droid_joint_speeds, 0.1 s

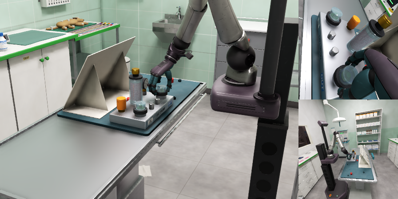R joints -48 32 -65 135 -90 -59 49, 386 51 86, -1 0 -100, 65 76 -1, 55, tips 15 11 124, 23 82 126, 6 81 125, -10 40 66, -21 39 59. Torso joints 741. Base. Camera -77 1448 635, 32 -87 -37, -94 -35 0

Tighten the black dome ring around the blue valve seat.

[-0.15, -0.07, -0.09, 0.10, 0.13, 0.21, 0.17, 0.49, 0.000, 0.013, 0.000, 0.000, 0.000, 0.000, 0.000, 0.000, 0.000, 0.000, 0.000, 0.000, 0.000, 0.000, 0.000, 0.000, 0.000, 0.000, 0.00]
